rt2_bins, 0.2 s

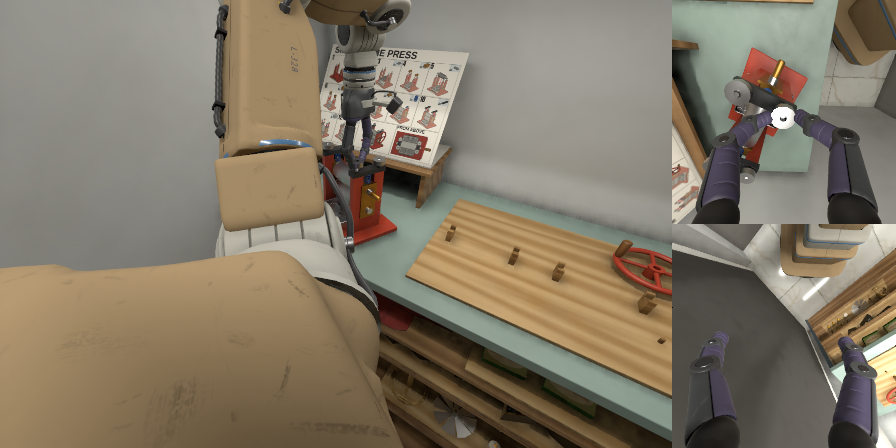R 347 -215 298, 0 0 -100, 0 100 0, 126, tips 0 -74 146, 0 74 147. L 193 668 213, 2 0 -100, -66 -75 -1, 22, tips 0 19 146, 0 -20 146. Base. Head 80 36. Camera 46 88 479, 14 79 -59, 99 -17 0

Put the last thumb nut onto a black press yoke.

0 128 128 128 128 128 128 0 128 128 128 128 128 128 128 128 124 128 128 128 241 128 128 128 128 128 128 128 128 128 128 128
